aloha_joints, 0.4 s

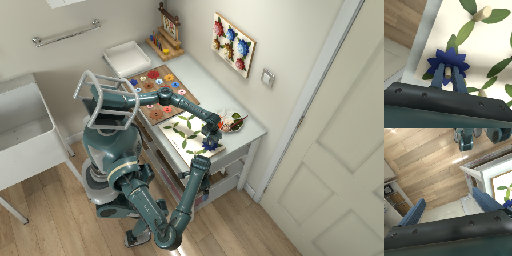R joints 114 80 -92 124 -74 105 -135, 330 -338 182, 0 1 -100, -1 100 1, 110. L joints 87 -3 -92 54 89 -87 83, 536 -47 36, 0 0 -100, -44 90 0, 20. Torso joints 304. Base. Camera 56 -840 1335, 26 57 -78, 92 -39 2
[1.522, -0.047, -1.614, 0.951, 1.560, -1.510, 1.453, 0.18, 1.982, 1.403, -1.608, 2.164, -1.295, 1.833, -2.353, 1.00, 0.304, 0.000, 0.000, 0.000]

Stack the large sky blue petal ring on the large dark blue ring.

[1.523, -0.048, -1.614, 0.950, 1.560, -1.512, 1.452, 0.31, 1.982, 1.403, -1.608, 2.164, -1.295, 1.833, -2.353, 1.00, 0.304, 0.000, 0.000, 0.000]
